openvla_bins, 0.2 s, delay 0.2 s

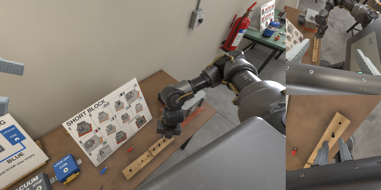R 119 216 733, -1 64 76, 99 8 -6, 25. L -192 -17 197, 78 16 60, 47 48 -74, 110. Base. Camera 805, 0 -64 -77

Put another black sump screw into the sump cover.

128 133 135 128 128 128 57 128 128 128 128 128 128 255 128 128 128
